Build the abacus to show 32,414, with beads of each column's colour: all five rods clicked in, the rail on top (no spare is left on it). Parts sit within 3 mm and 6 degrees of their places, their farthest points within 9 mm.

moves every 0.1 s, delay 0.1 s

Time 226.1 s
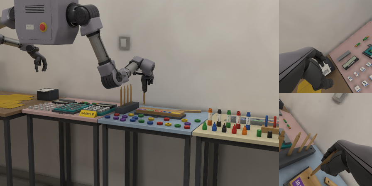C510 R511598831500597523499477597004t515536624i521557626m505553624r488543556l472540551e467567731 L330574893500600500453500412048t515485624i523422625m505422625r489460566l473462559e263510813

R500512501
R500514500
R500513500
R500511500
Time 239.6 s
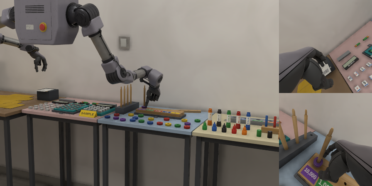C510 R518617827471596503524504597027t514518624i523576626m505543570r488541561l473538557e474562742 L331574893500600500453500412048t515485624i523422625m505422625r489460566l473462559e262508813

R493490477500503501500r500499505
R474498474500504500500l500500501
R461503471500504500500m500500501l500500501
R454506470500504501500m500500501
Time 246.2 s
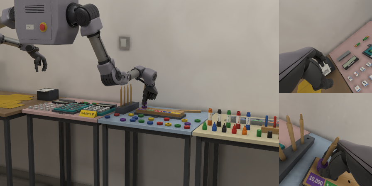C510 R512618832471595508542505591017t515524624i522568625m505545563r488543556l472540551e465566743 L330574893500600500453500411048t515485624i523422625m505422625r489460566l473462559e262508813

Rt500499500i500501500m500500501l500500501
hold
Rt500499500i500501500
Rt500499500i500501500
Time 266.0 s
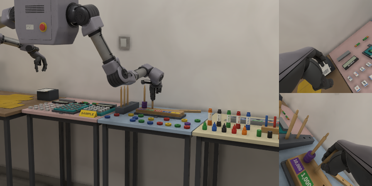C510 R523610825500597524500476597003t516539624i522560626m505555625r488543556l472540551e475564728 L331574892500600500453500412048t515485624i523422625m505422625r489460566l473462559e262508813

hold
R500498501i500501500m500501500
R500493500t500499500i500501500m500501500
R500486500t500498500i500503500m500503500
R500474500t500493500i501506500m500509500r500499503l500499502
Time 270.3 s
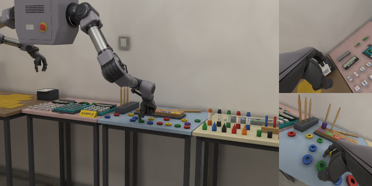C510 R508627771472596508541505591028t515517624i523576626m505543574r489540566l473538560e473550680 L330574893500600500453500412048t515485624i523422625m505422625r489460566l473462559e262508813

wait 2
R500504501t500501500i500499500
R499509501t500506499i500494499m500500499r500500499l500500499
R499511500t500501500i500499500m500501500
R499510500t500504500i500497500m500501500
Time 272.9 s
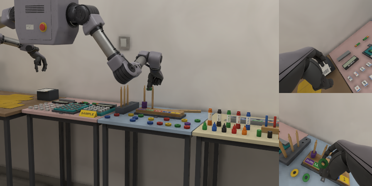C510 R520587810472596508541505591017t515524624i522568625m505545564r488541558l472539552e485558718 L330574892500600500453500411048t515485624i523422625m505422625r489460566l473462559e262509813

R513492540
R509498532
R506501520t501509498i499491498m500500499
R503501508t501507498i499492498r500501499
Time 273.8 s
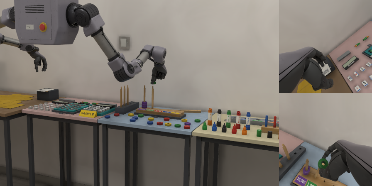C510 R525584826472596508541505591017t515524624i522568626m505545563r488543556l472540551e483558737 L330574893500600500453500411048t515485624i523422625m505422625r489460566l473462559e262508813

R499506500
R498512499
R497519499
R499523500
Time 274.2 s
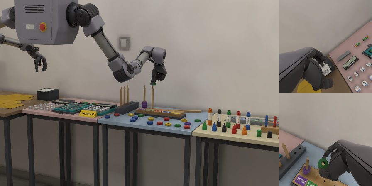C510 R525587826472596508541505591017t515524624i522568626m505545563r488543556l472540551e481559737 L330574893500600500453500411048t515485624i523422625m505422625r489460566l473462559e262508813

R500528500
R500533500
R500542500
R500549500t502508499i499492498
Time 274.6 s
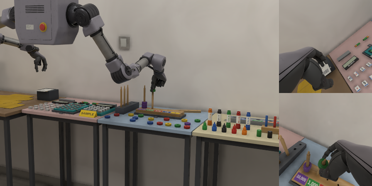C510 R524600826472596508541505591017t515524624i522568626m505545563r488543556l472540551e478561737 L330574893500600500453500411048t515485624i523422625m505422625r489460566l473462559e262508813

R500549500t502510498i499490497
R500546500t502512498i499489497
R500533501t502514497i499487497
R500521500t502511498i499490498
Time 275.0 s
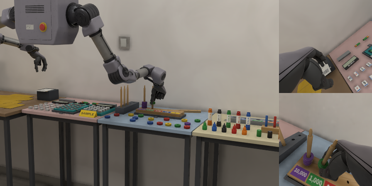C510 R524617826471595508541505591017t515524624i522567625m505545563r488543556l472540551e475562740 L330574893500600500453500411048t515485624i523422625m505422625r489460566l473462559e262508813

R500510500t501503499i500496499
Rt500499500i500500499
Rt500499500
R500500500t500499500i500501500
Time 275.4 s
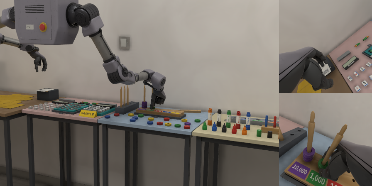C510 R524623826472596508541505591019t515523624i522569625m505545563r488543556l472540551e474562742 L330574893500600500453500411048t515485624i523422625m505422625r489460566l473462559e262508813

Rt500499500i500501500
Rt500498500i500502500
Ri500502500
Ri500502500m500500502r500499501l500499501
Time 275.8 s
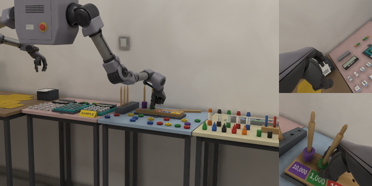C510 R524623826472596508541505591021t515521624i523570625m505545563r488543556l472540551e474562742 L330574893500600500453500411048t515485624i523422625m505422625r489460566l473462559e262508813

R502498499t500497500i500503500m500499505r500499505l500499504
R506494496t500496500i500505500m500500506r500499505l500499505
R510488491500502500500m500500506r500499505l500499505
R512484486500506500500m500500506r500499505l500499504
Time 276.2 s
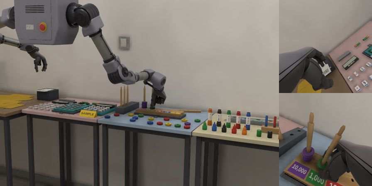C510 R526621825472596508541505591026t515518624i523574625m505544568r488542560l473539556e476562740 L330574893500600500453500411048t515485624i523422625m505422625r489460566l473462559e262508813

R507485483500511500500r500499504l500499503
R497491485500515500500m500499503r500499503
R489498487500518500500r500499502
R484502490500519501500
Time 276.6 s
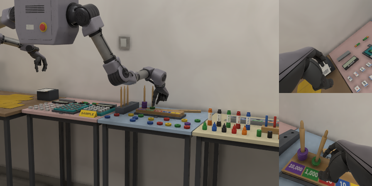C510 R527616819474596512556505583028t514517624i523576625m505544574r489541565l473537559e472565730 L331574892500600500453500412048t515485624i523422625m505422625r489460566l473462559e262508813

R483503491500520500500
R483503491500519500500
R484503491500519500500
R484503491500519500500
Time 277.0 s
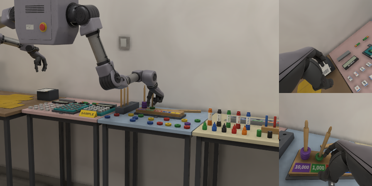C510 R521617816477596518574505567028t515517624i523576625m505543574r489540566l473537559e464568726 L330574893500600500453500411048t515485624i523422625m505422625r489460566l473462559e262508813

R483504490500519500500
R481505489500519500500
R480509486500518500500
R478515483500516500500
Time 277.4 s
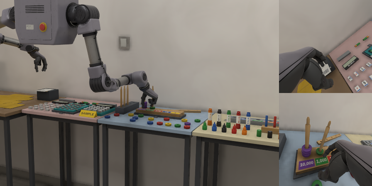C510 R515619811483596524590505543028t515517624i523576625m505543574r489540566l473537559e451572724 L330574893500600500453500411048t515485624i523422625m505422625r489460566l473462559e262508813

R479519481500512500500
R485517485500506500500
R492512491
hold
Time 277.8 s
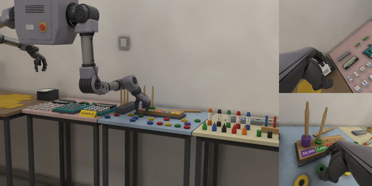C510 R506626804488596527596504527028t515517624i523576625m505543574r489540566l473537559e439573719 L330574892500600500453500411048t515485624i523422625m505422625r489460566l473462559e262508813

hold
hold
hold
hold
R500505500t501502500i500498500
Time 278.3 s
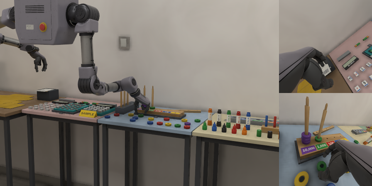C510 R506627804488596527596505527028t515517624i523576625m505543574r489540566l473537559e439573719 L330574893500600500453500411048t515485624i523422625m505422625r489460566l473462559e262508813

R500509500t501504500i500496500
R499512500t500501500i500499500
R499511500t500503500i500498500
R500507500t500504500i500496500
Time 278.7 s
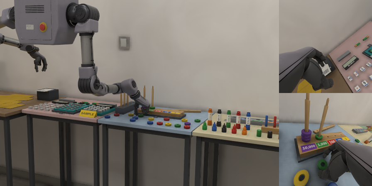C510 R506631804488596527596505527024t515519624i523574625m505543574r489540566l473537559e439573720 L330574893500600500453500411048t515485624i523422625m505422625r489460566l473462559e262508813

hold
Rt500504500i500496500
Rt500504500i500496500
R499499500t500504500i500496500
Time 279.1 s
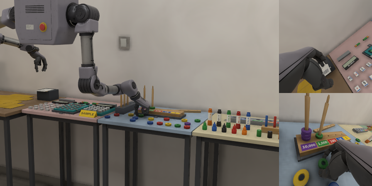C510 R506631804488596527596505527018t515523624i523570626m505543574r489540566l473537559e439573720 L330574893500600500453500411048t515485624i523422625m505422625r489460566l473462559e262508813

R500493500i500496499
R500484500t501510497i499490497m500500497r500500497l500500498
R501469500500499500500t502516495i499484495
R500456500500498500500t502516496m500500497r500500497l500500497
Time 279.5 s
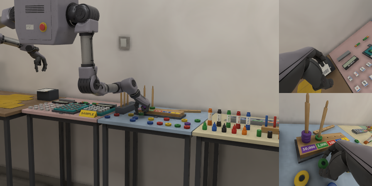C510 R506625804488596527596505528016t515525624i522568625m505543572r489540564l473537558e439573719 L330574893500600500453500411048t515485624i523422625m505422625r489460566l473462559e262508813

R501447501500497500500t502517496i499484495m500500497r500500497
R502447502499495500500m500500497r500500497l500500498
R506446507500490500500t503516496m500500497r500500497l500500498
R510450511500485501500m500500497r500500497l500500498
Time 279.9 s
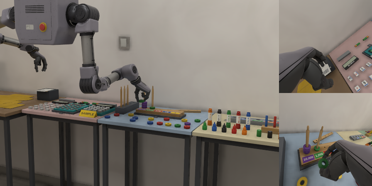C510 R507603805486596526594504535015t514525624i522568625m505543568r489540560l473537555e443572718 L330574893500600500453500412048t515485624i523422625m505422625r489460566l473462559e262508813

R514458515500482501500
R516467517500481500500m500500497r500501497l500501498
R518474520500481500500
R520478523500482500500
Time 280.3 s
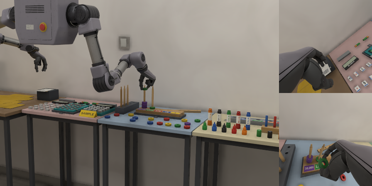C510 R512589811480596522583504556015t514525624i522568625m505543565r488541557l473538553e457570720 L331574893500600500453500412048t515485624i523422625m505422625r489460566l473462559e262508813

R526484529500485500500t504516496m500501498r500501499l500501498
R529490533500489500500
R524496528500494500500
R515500518
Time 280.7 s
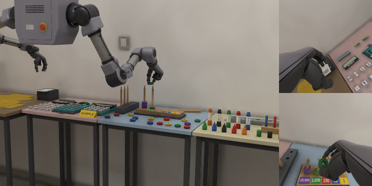C510 R522583822476596517570505571016t515525624i522568625m505544563r488542556l472539551e472564731 L331574893500600500453500411048t515485624i523422625m505422625r489460566l473462559e262508813

R506503508
hold
hold
hold
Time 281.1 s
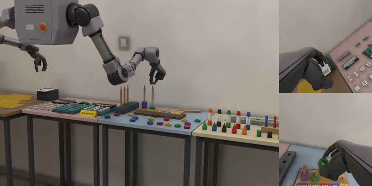C510 R525584826476596517570505571016t515525624i522568625m505544563r488542556l472539551e475563737 L330574893500600500453500411048t515485624i523422625m505422625r489460566l473462559e262508813

hold
R498504500
R497510500
R498517500
R500522499
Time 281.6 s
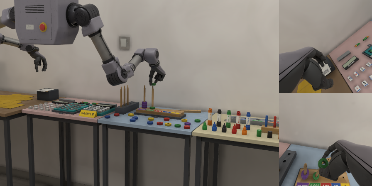C510 R524587826476596517570505571016t515525624i522568625m505544563r488542556l472539551e473563737 L330574893500600500453500411048t515485624i523422625m505422625r489460566l473462559e262508813

R500525500
R500530500
R500537500
R500545500
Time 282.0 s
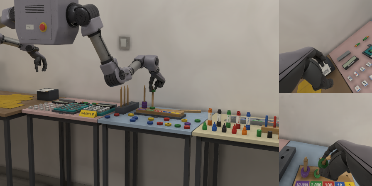C510 R524600826476596517570505571016t515525624i522568625m505544563r488542556l472539551e470565736 L330574893500600500453500411048t515485624i523422625m505422625r489460566l473462559e262508813

R499545500
R499542500
R500531500
R500519500t502512498i499488497r500501500l500501500
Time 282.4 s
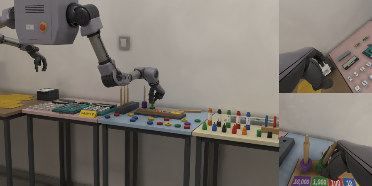C510 R524617826476596517570505571016t515525624i522568625m505544563r488542556l472539551e466566738 L330574893500600500453500411048t515485624i523422625m505422625r489460566l473462559e262508813

R501509500t501504499i500496499
Rt500499500i500501500r500499500l500499500
Rr500499500l500499500
R500500500i500501500
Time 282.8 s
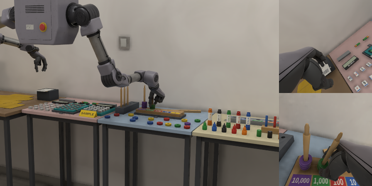C510 R524619826476596517570505571019t515523624i523570625m505544563r488542556l473539551e466566738 L330574893500600500453500411048t515485624i523422625m505422625r489460566l473462559e262508813

Rt500499500
Rt500498500i500501500
Ri500501500
R501498500i500502500
R505494498t500495500i500506500m500499504r500499504l500499503
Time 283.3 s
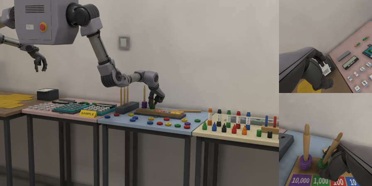C510 R524620826476596517570505571021t515522624i523571625m505544563r488542556l473539551e466566738 L330574893500600500453500411048t515485624i523422625m505422625r489460566l473462559e262508813

R511488495t500491500i501509500m500499507r500499505l500499505
R518481492t500489500i501511500m500499508r500500507l500498505
R521477491m500500506r500499506l500499505
R518480492m500500504l500500504
